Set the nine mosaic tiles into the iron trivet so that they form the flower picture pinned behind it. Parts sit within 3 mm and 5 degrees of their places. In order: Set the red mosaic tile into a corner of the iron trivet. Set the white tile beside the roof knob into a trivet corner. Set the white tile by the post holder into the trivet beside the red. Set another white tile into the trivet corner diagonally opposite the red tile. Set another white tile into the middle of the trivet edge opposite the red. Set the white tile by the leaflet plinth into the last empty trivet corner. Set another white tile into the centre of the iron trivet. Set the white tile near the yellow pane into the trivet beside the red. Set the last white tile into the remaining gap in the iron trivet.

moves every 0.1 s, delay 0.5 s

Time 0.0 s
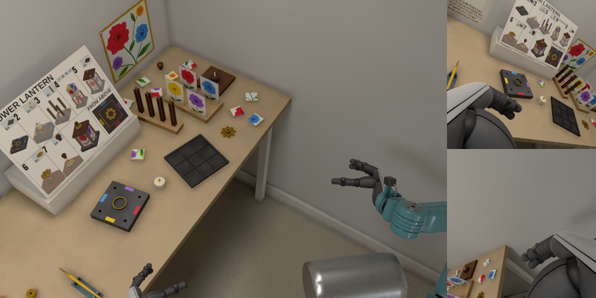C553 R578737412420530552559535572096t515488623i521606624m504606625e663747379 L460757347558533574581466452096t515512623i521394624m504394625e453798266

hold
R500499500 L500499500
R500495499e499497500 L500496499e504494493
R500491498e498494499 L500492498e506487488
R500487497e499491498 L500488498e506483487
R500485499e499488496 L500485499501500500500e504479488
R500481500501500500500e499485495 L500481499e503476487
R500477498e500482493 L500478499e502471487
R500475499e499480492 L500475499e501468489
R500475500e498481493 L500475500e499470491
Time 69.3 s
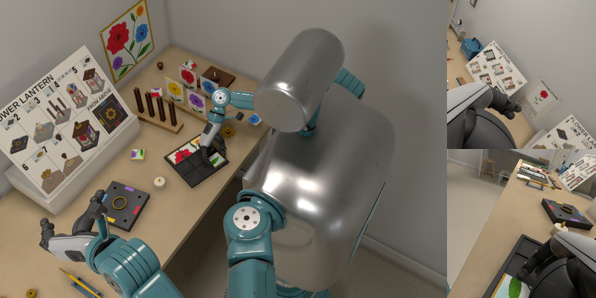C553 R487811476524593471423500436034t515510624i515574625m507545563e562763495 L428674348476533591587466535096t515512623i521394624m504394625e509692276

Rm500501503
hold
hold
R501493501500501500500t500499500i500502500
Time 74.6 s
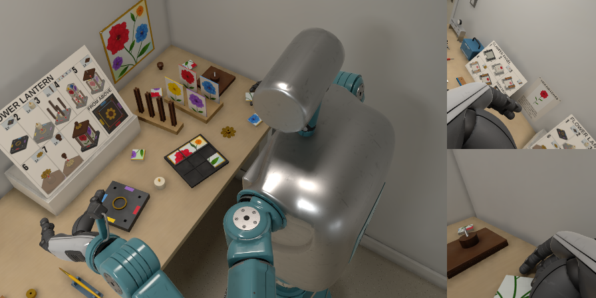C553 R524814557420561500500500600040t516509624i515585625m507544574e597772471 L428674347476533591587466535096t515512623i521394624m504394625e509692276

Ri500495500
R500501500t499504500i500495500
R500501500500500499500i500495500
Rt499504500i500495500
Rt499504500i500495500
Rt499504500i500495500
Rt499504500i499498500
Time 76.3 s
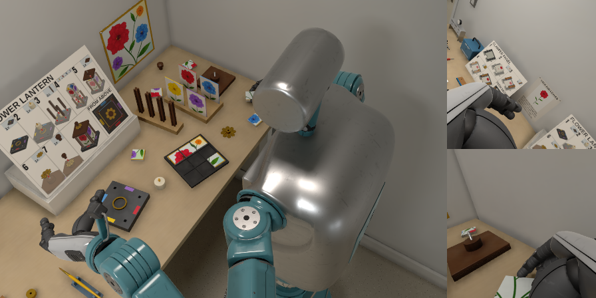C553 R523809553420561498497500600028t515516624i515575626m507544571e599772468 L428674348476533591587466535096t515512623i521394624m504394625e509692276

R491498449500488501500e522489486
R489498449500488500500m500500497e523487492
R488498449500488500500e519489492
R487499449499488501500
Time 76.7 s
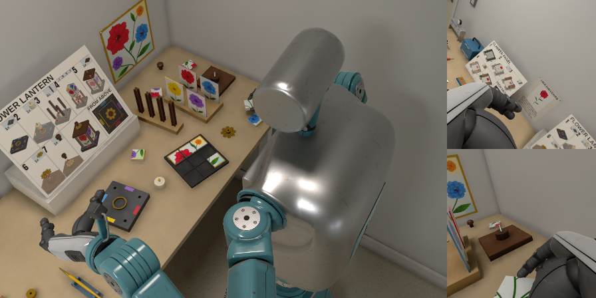C553 R521804530422561485480500598028t515517624i515575626m507544567e606771457 L428674347476533591587466535096t515512623i521394624m504394625e509692276

R485499450499488501500m500501499
R483500450500488500500e505496495
R480500451500487500500e504498501
R475500455499487500500e495503502
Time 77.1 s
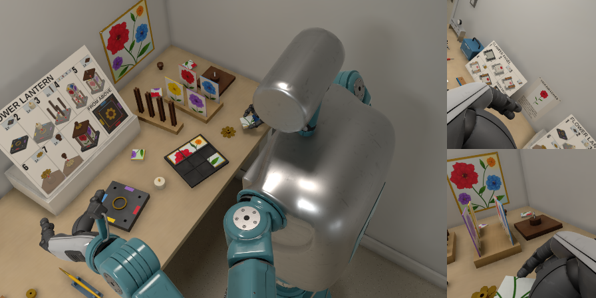C553 R516804507426561472464499593028t515517624i515575626m507544564e614766451 L428674348476533591587466535096t515512623i521394624m504394625e509692276

R469500459499487500500e486508506
R465501470500489500500e481512512
R465503486500493500500e475515515
R470502499500496500500e475513512
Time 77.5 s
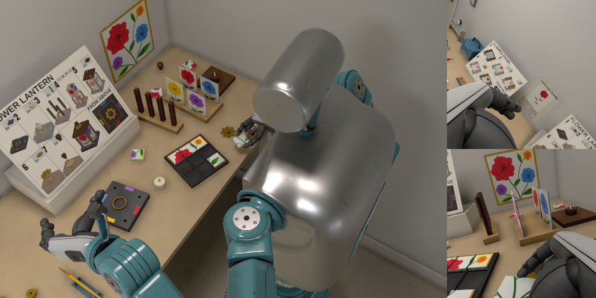C553 R510804487431561460450499586028t515517624i515575626m507545563e616765448 L428674347476533591587466535096t515512623i521394624m504394625e509692276

R479502505e480509509
R487501506500499500500e487505507
R493501505e493503504
hold
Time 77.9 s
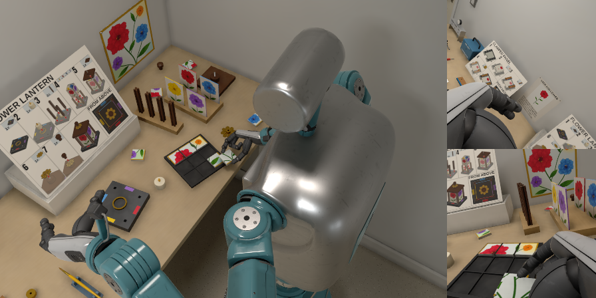C553 R494804474438561450437500577028t515517624i515575626m507545563e608770451 L428674347476533591587466535096t515512623i521394624m504394625e509692276

hold
hold
R494501497e497501502
R488502493e493503503
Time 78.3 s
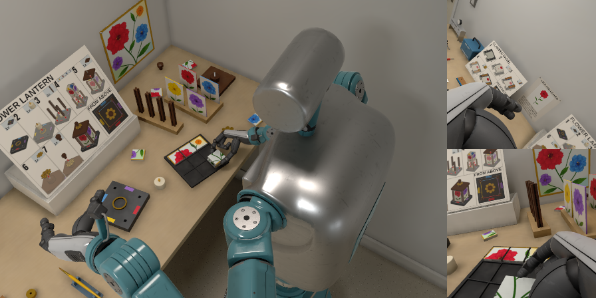C553 R489805476439561449435500576028t515517624i515575626m507545563e601772454 L428674348476533591587466535096t515512623i521394624m504394625e509692276

R483504489500501500500e489504501
R481506487e486505498
R483508489e487504501
R488510492500501500500e491502504
R494509496e496500506
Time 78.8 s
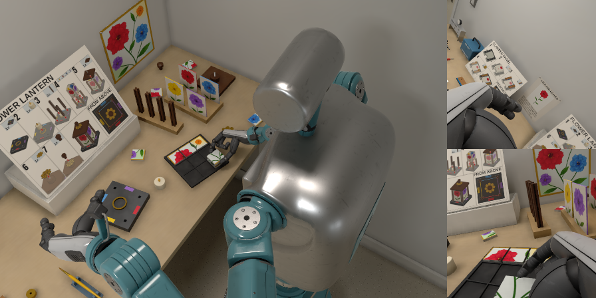C553 R488805475439561449435500576028t515517624i515575626m507545563e600773455 L428674348476533591587466535096t515512623i521394624m504394625e509692276

R498507499e499500507
R500504500e501500507
R500503500e501500506
hold
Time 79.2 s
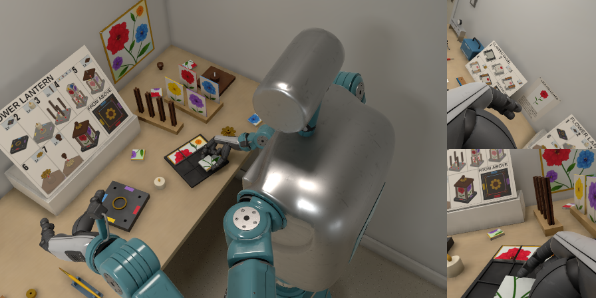C553 R480808470439561449436500577028t515517624i515575626m507545563e595775455 L428674347476533591587466535096t515512623i521394624m504394625e509692276

hold
hold
R500499499
hold
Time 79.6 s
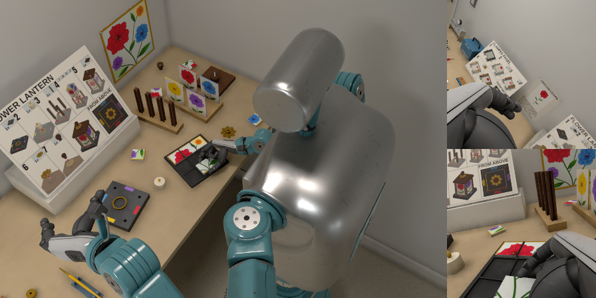C553 R479811469438561450437500577028t515517624i515575626m507545563e595775458 L428674348476533591587466535096t515512623i521394624m504394625e509692276

hold
R501501500500499500500
hold
R500500500
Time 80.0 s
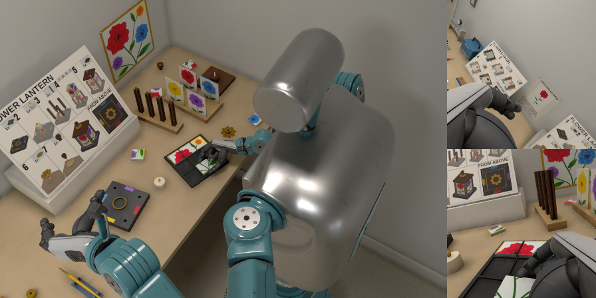C553 R479811469438561450437500577028t515517624i515575626m507545563e595775458 L428674347476533591587466535096t515512623i521394624m504394625e509692276

hold
hold
Rt500504499i501495499
Rt499500500i500499500
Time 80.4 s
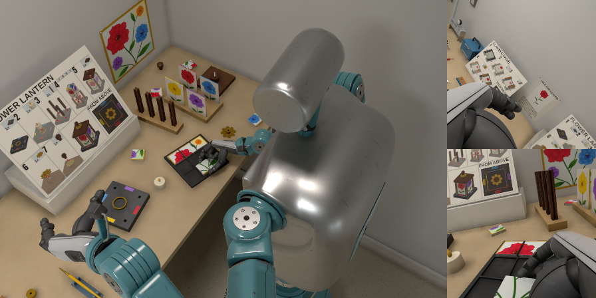C553 R479811469439561449436500577028t515517624i515575626m507545563e595774459 L428674347476533591587466535096t515512623i521394624m504394625e509692276

Rt500499500i500501500
Rt500499500i500502500
Rt501498500i500503500
Rt500497500i500503500m500500501
Rt500494500i500507500m500499505
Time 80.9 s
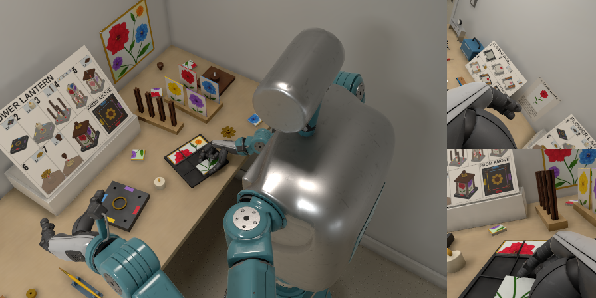C553 R479811469439561449436500577030t515515624i515575626m507545563e595774459 L428674348476533591587466535096t515512623i521394624m504394625e509692276

Rt500496500m500500506
Rt500498500m500500506
Ri500501500m500500506
Rm500499505
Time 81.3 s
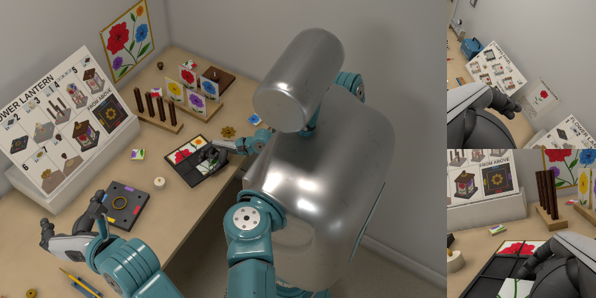C553 R479811469439560449436500577033t515514624i515578626m507545563e595774459 L428674348476533591587466535096t515512623i521394624m504394625e509692276

hold
hold
Rm500500501 Lm500501500
Li498500500m500515500
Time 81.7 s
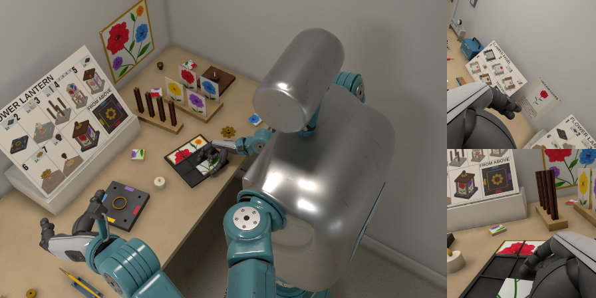C553 R479811469439560449436500577039t515510624i515584626m507544570e595774459 L428674348476533591587466535096t515512623i521394624m504394625e509692276

Li496500500m500547485
Li495500500m501555465
Lm502542453
Li498500500m502518464
hold
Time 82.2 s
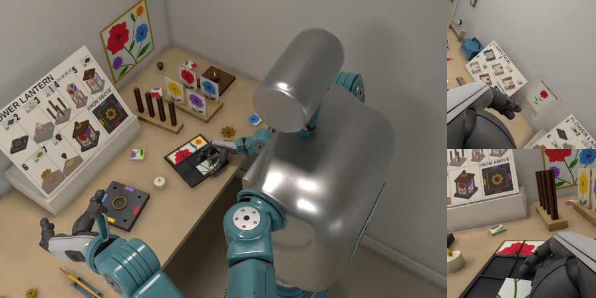C553 R479811469439561449436500577039t515510624i515584626m507543574e595774459 L428674348476533591587466535096t515512623i521394624m504398625e509692276

hold
hold
R500497500 L495501505t500495501i499505501m500500499
R500493501 L489503510t500489501i500511501
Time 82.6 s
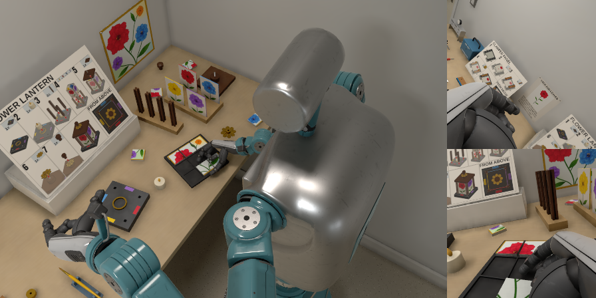C553 R479811469439561449436500577039t515510624i515584626m507543574e595774459 L428674348476533591587466535072t515512623i516396624m506456578e509692276

R501489503500501500500 L485509518499501500500t500488501i500512501
R502485506 L484516525498502501500t500487500i500513500
R505484511500501500500 L484524533497502501500t500488500i500506500
R507483516500502500500 L484531539496503501500t500494500i500506500
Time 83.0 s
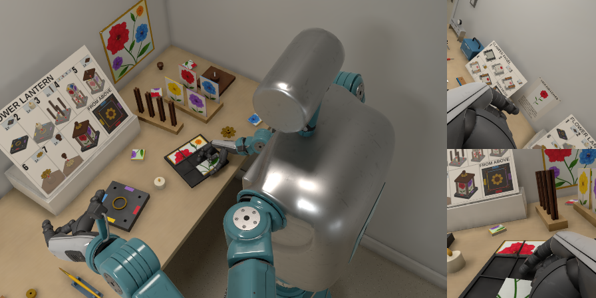C553 R479811469439560449436500577039t515510624i515584626m507543574e595774459 L427674348476533591587466535070t515511623i515396624m506456575e509692276

R507484519500503500500 L486535542496503502500t500496500i500504500
R507485520 L488536542496503502500t500490500i500513500m500500498
R508485521500502500500 L490537541496504502500t500497500i500503500m500501500
R509486521500503500500 L491538541496504502500t500501500i500499500m500500501
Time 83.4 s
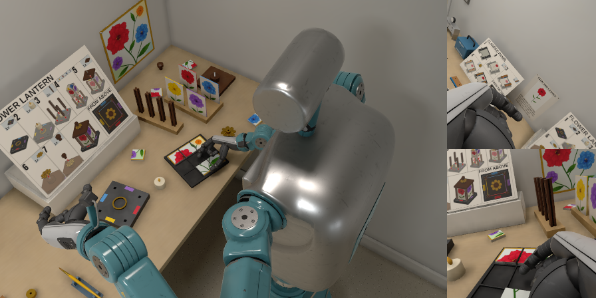C553 R480805472438561450437500578039t515510624i515584626m507543574e596774459 L421681358478536591588468534046t515495624i515411625m506456574e500689278

R509487521500503500500 L491538540495504502500t500504500m500500501
R509487521500503500500 L492538540495504502500
R508487522500503500500 L493538540496503502500
R509488521500502500500 L493538540496503503500
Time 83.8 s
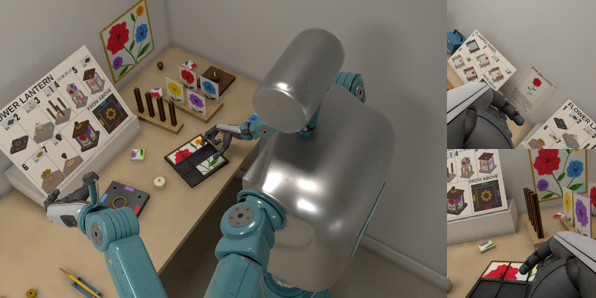C553 R484797482436561453440500580039t515510624i515584626m507543574e599773463 L415699379483542589591473531034t515487624i515420625m506457574e484689282

R509487521500502500500 L494539540495504503500
R509488522500503500500 L495539540495504502500e471531533
R508488522500503500500 L495539539495504502500
R509488521500503500500 L495539539496504503500
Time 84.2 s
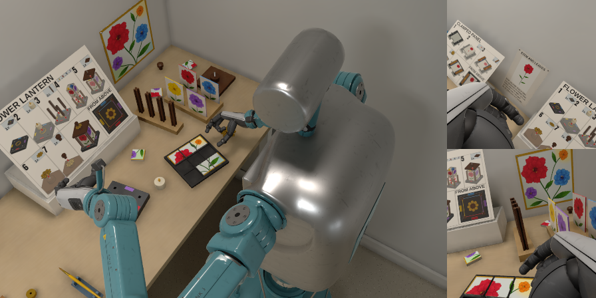C553 R487792490434561455444500583039t515510624i515584626m507543574e602771468 L412713394486546587593476527040t515491624i515416625m506456574e464700291

R509487522500503500500 L497541539496504503500
R509488522500503500500 L497540539495504503500
R508488522500502500500 L498540539495504503500
R509488521500502500500 L498541538496505503500
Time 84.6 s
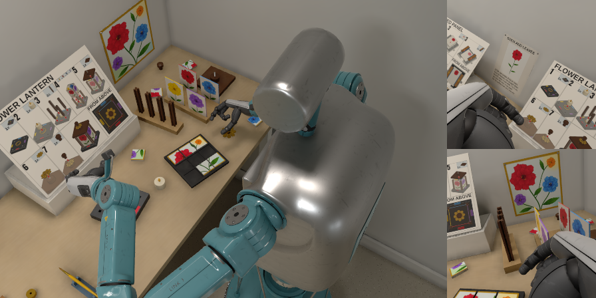C553 R491787500433561458447500585039t515510624i515584626m507543574e604768474 L409730411490552585596482523040t515491624i515416625m506456574e451714306

R509488522500503500500 L499541538496505503500e497522535
R509488522500503500500 L499541537496504503500e498519536
R509488522500503500500 L500541537496504503500
R509488521500503500500 L501542537496505503500
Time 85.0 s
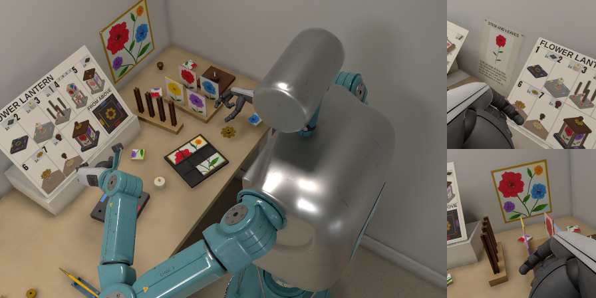C553 R495781509431561460450500587039t515510624i515584626m507543574e607765479 L408748428493558581598487517040t515491624i515416625m506456574e446728322

R509488521501503500500 L502542537496505503500
R509488522501503500500 L503543535496505503500
R508489522500503500500 L505544534496505503500e510514538
R508489522 L508543531496504503500e511512536
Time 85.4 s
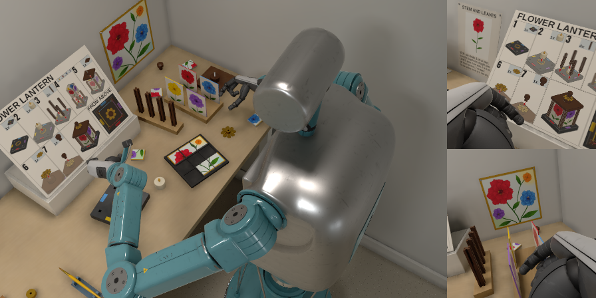C553 R499775520429561464454500589039t515510624i515584626m507543574e609762484 L408769447497563577599492510040t515491624i515416625m506456574e445737338

R508489519500502500500 L510538523497503503500
R506491515500502499500 L512532514497503502500
R504494510500502500500 L512522505
R503496507 L511515499
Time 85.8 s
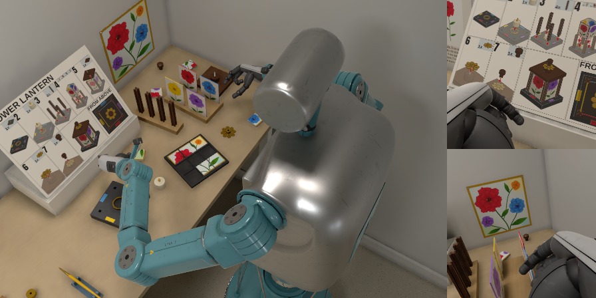C553 R503770530428561467458500591039t515510624i515584626m507543574e610758489 L410788462501568573600497502040t515491624i515416625m506456574e448745355

R502498505 L507508496500500500500
R501499503 L504504497
hold
hold
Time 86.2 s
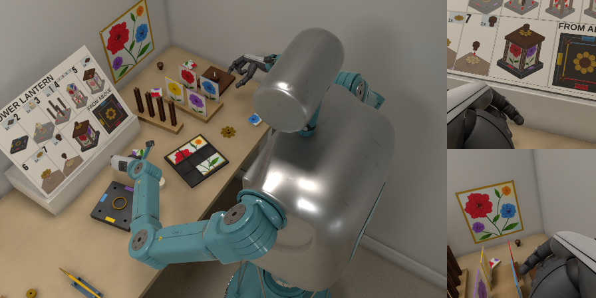C553 R505767535428561468460500592039t515510624i515584626m507543574e611755492 L415800468502571571600500498040t515491624i515416625m506456574e454750364

hold
L500503507
L499506515
L499509524
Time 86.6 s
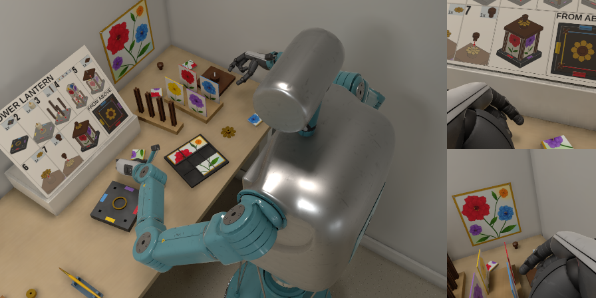C553 R505767537427561469461500592039t515510624i515584626m507543574e611755493 L417802467502571571600500498040t515491624i515416625m506456574e455752363

L499512528
L500516527
L499518523
L499517514
L500514505
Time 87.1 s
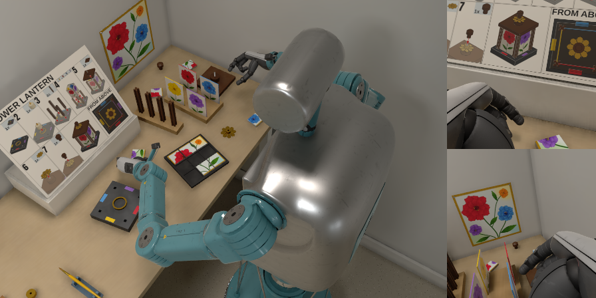C553 R505767537427561469461500592039t515510624i515584626m507543574e611755493 L416805474502571571600500498040t515491624i515416625m506456574e457752370

L500511500
L501507500
hold
L501503500t499500500
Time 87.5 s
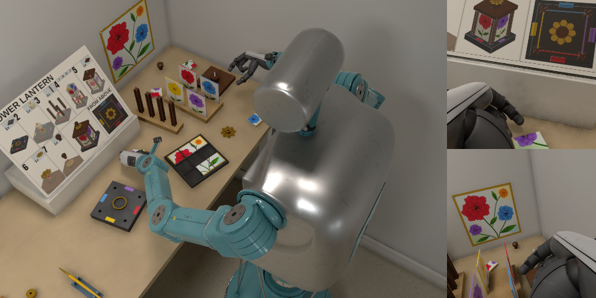C553 R505767537427561469461500592039t515510624i515584626m507543574e611755493 L416813482502571571600500498040t515491624i515416625m506456574e464751385

hold
Lt498500500i499500500
Lt498497500i499503500
L500502500t499495500i500505500
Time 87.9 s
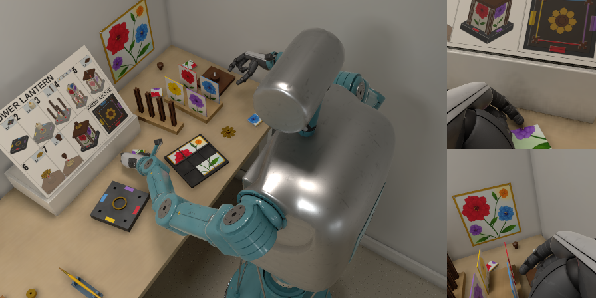C553 R505767537427561469461500592039t515510624i515584626m507543574e611755493 L416814482501570571600500498040t516491624i516416625m506456574e466751388

L500501500i500505500
Li500505500
Lt499496500i500505500
Li500505500
Lt499496500i500505500
R500500500 Lt499496500i499505500
Lt499496500
Lt499499500i500501500
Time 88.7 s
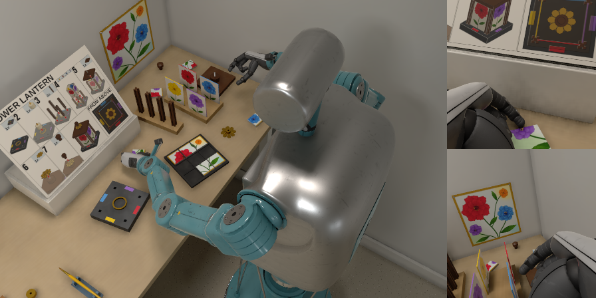C553 R505767537427561469461500592039t515510624i515584626m507543574e611755493 L416814483502571571600500498033t516487624i516421625m506456574e466751388

L501500499t499495499i500505499m500500498
L503496498t500492499i501508499m500500497
L505489497m500500497e489500485
L509480494t501492499i501509499m500500497e484500476
L514473490500501500500t501491499m500500497e483501470
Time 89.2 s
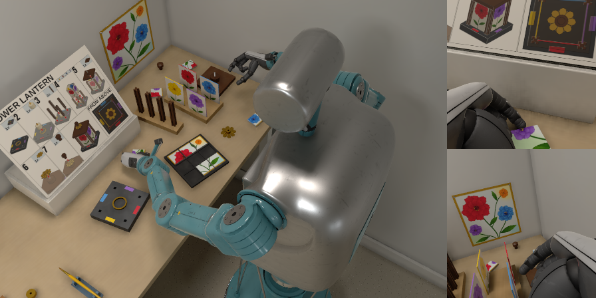C553 R505767537427561469461500592039t515510624i515584626m507543574e611755493 L416814483501571571600500498030t516485625i515424626m506456574e466751388

L523468484500503500500m500500497e482501463
L530465479500506500500m500500497e483499460
L535469475500510500500e484497458
L537475474500514500500m500500497e485494459
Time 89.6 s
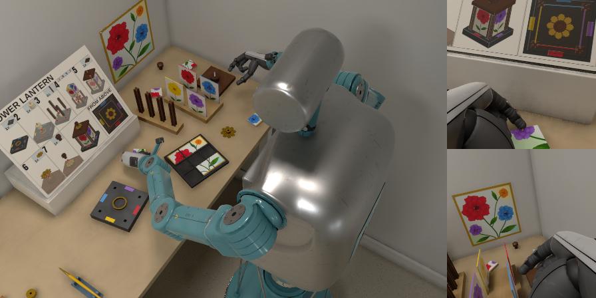C553 R505767537427561469460500592039t515510624i515584626m507543574e611755493 L418810481501571571600500498028t515484624i516425625m506456571e462752381

L538483473500519500500e485490460
L537487473500523500500m500500497e485485461
L534492473500526499500e485480465
L532497475500528499500e484475471
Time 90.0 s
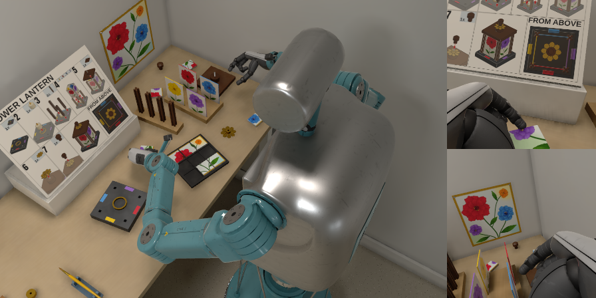C553 R505766537427561469460500592039t515510624i515584626m507543574e611755493 L431796473507571570600500490028t515484624i516425625m506456567e455752364

L529504478500530500500m500499499e483471481
L524510481500530500500
L515519487500523499500
L507525492500514499500
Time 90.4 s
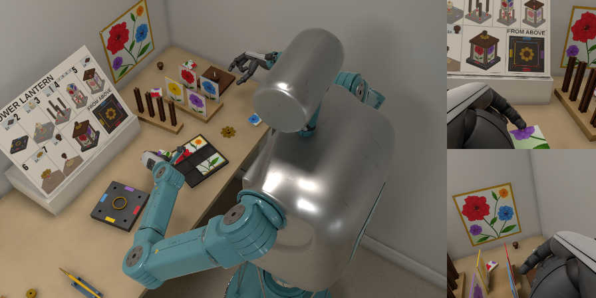C553 R505766537427561469460500592039t515510624i515584626m507543574e611755493 L449790459531571563589500455028t515484624i516425625m506456564e449746348

L504524497500507500500
L501518499
L500512500
L499506500
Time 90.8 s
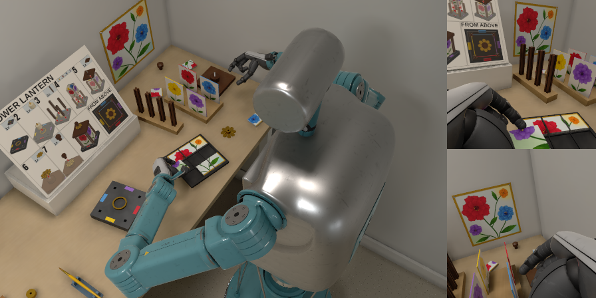C553 R505767537427561469461500592039t515510624i515584626m507543574e611755493 L459795452551571549569500428028t515484624i515425625m506455563e443736344

L500502500
hold
hold
L504502505
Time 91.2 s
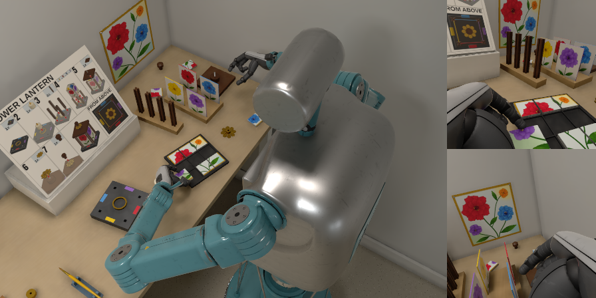C553 R505767537427561469461500592039t515510624i515584626m507543574e611755493 L460803451554571545564500424028t515484624i515425625m506455563e444737346

L509505510
L514507514500499500500
L516509515
L513511513501499500500
L509512509
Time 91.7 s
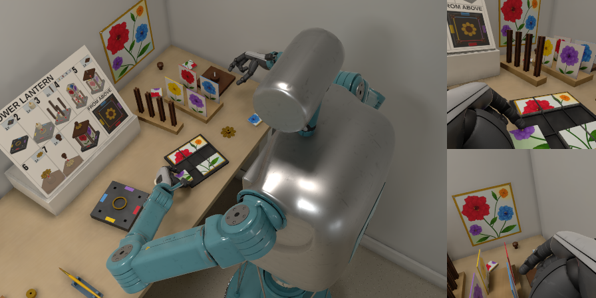C553 R505767537427561469461500592039t515510624i515584626m507543574e611755493 L460804452554571545565500424028t515484624i515425625m506455563e445739347

L505510505500499500500
L502507502
L500504500
L500502500
